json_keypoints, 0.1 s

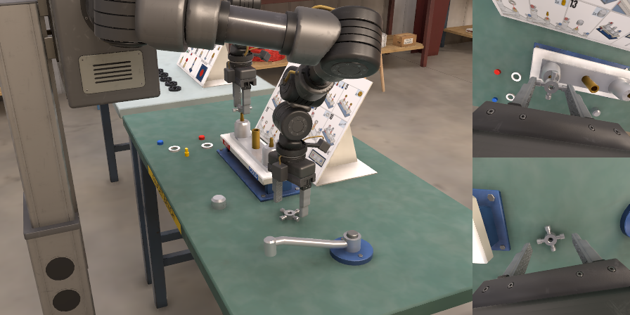R 410 -200 896, 0 0 -100, 29 -96 0, 77. L 432 162 1020, 0 0 -100, 1 -100 0, 57. Base. Camera -68 -1150 1505, 31 85 -42, 94 -35 -2
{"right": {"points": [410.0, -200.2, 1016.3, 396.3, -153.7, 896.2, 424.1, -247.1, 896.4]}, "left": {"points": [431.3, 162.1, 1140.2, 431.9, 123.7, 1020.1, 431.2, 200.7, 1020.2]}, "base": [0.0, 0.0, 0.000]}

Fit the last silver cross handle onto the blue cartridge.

{"right": {"points": [409.3, -198.8, 1001.8, 395.4, -152.4, 881.7, 423.3, -245.8, 882.0]}, "left": {"points": [431.5, 162.0, 1135.2, 432.4, 128.6, 1015.2, 431.0, 195.7, 1015.3]}}
